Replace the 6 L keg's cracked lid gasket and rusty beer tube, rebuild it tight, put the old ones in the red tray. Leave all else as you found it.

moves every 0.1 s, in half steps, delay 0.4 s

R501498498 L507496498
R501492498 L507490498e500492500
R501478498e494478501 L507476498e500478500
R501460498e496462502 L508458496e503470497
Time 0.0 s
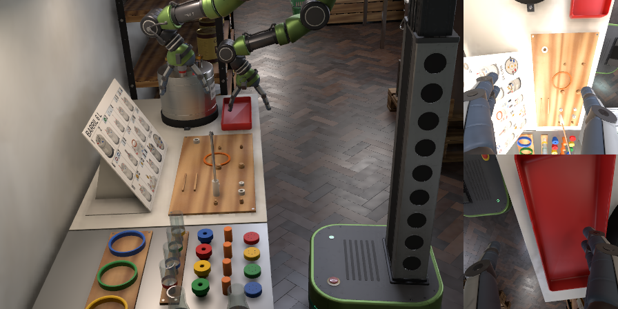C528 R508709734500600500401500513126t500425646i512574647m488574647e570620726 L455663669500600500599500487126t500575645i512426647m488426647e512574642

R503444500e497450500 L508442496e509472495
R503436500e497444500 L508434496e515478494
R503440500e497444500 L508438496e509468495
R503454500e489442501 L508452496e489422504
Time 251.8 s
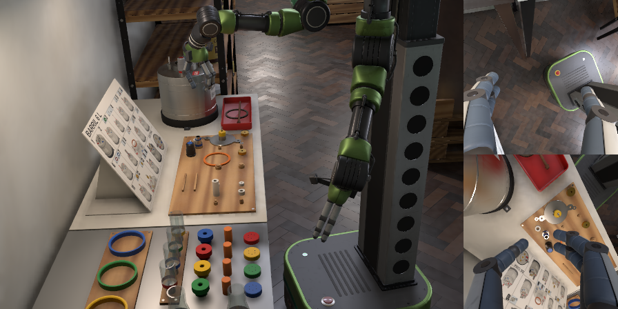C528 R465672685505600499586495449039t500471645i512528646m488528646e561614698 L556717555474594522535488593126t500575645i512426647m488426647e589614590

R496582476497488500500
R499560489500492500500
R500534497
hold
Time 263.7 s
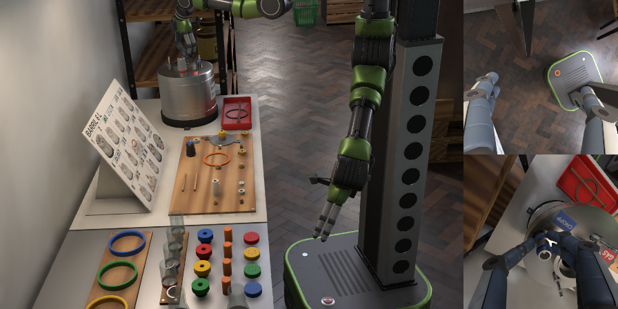C528 R449663766504600494561493421017t500484645i512517646m488519646e535607717 L556717555474594522535488593126t500575645i512426647m488426647e589614590

R505498497500600500500
R505498497501600498500
R505498497501594498500
R504498498501568498500
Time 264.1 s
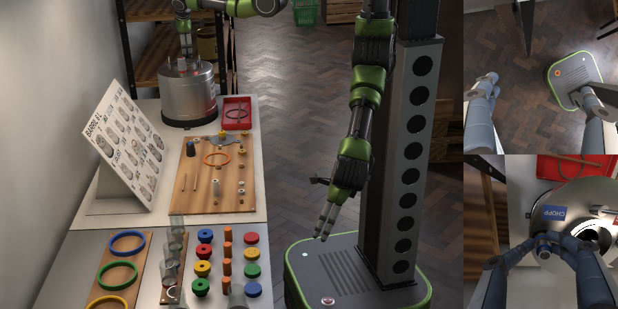C528 R449663766500600493504493400017t500484645i512517646m488519646e528604718 L556717556474594522535488593126t500575645i512426647m488426647e589614590

R504498498
R504498498500514500500
Rt500509497i500494498m500491497
Rt500507498i500495498m500492497
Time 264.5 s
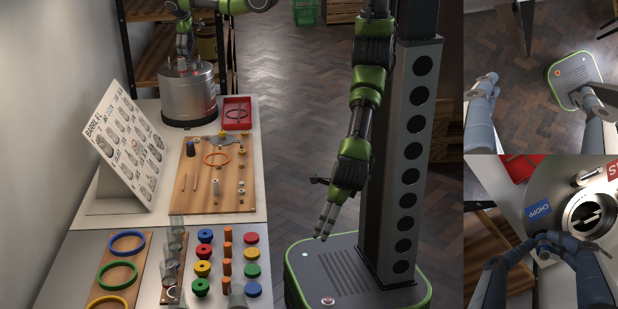C528 R450663766497600494457493410017t500484645i512517646m488519646e523601719 L556717556474594522535488593126t500575645i512426647m488426647e589614590

Rt500508497i500494498m500491497
Rt500504499i500497499m500495499
R503496500t500501500i500499500m500499500
R503494500t500499500i500501500m500501500
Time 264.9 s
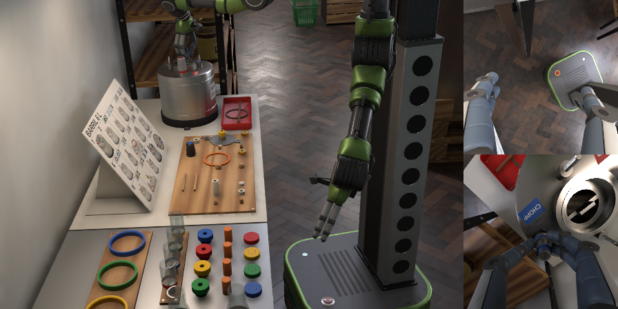C528 R450663765496600495443493418017t500484645i512517646m488519646e521599720 L556717555474594522535488593126t500575645i512426647m488426647e589614590

Rt500497500i500503500m500503500
R501486498t500496500i500504500m500504500
R501474498t500492500i500507500m500506500
R501458498i500505500m500506500
R503446500t500495500m500502500
R503448500i500502500
Rt500499500
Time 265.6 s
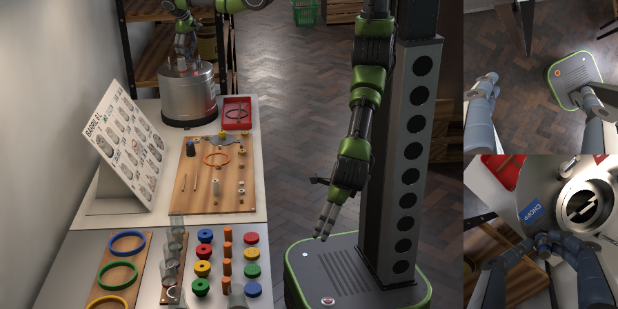C528 R450662765496600495443493418025t500480645i512521646m488523646e521599720 L556717555474594522535488593126t500575645i512426647m488426647e589614590

hold
R503494500
hold
hold
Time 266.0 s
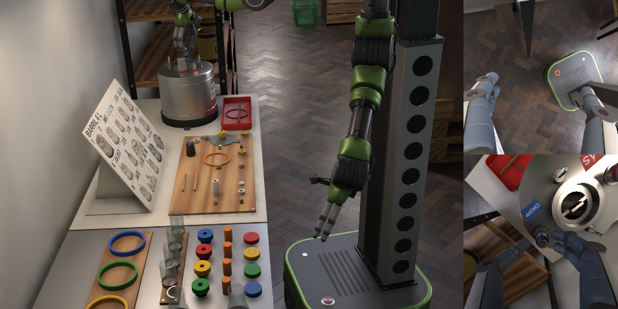C528 R450654765496600495443493418035t500474646i512525646m488526646e522600720 L556717555474594522535488593126t500575645i512426647m488426647e589614590

Rt500495500i500504500m500504500
Rt500487500i500513500m500512500
Rt500480500i500520500m500520500
Rt500475500i500526500m500526500
Rt500473500i500528500m500528500
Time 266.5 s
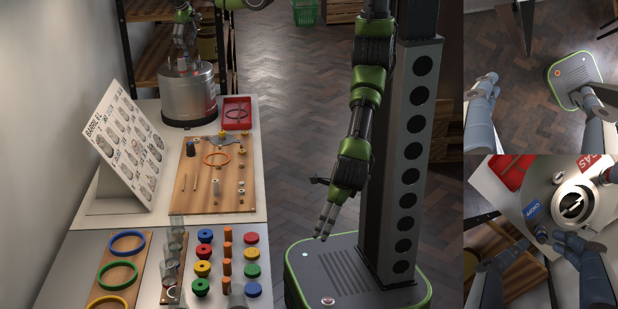C528 R450653765496600495443493418036t500473646i512526646m488526646e522599720 L556717555474594522535488593126t500575645i512426647m488426647e589614590

Rt500472500i500528500m500528500
Rt500479500i500521500m500521500
Rt500488499
hold
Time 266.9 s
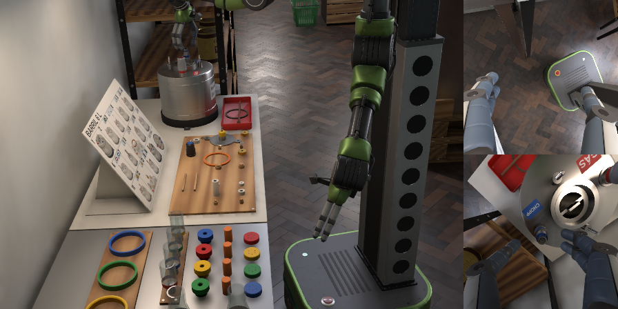C528 R450653765496600495443493418080t500451646i512548647m488548647e521599720 L556717555474594522535488593126t500575645i512426647m488426647e589614590

R501498498500498500500i500501500m500501500
R504498495497490500500t500499500
R503496493494478501500
R507496488493466502500
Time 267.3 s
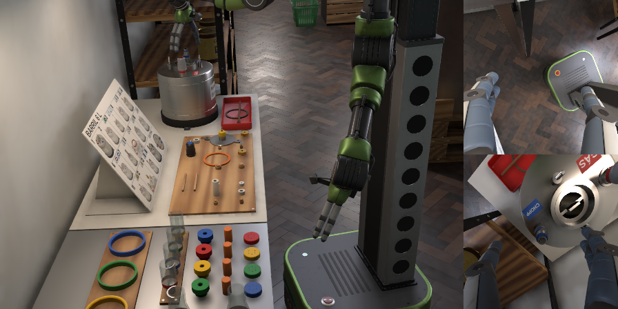C528 R450653765496600495443493418126t500426646i512573647m488573647e521599720 L556717555474594522535488593126t500575645i512426647m488426647e589614590

R506494487493458502500
R508496484492454501500
R507494485492452501500
R508496484492452501500
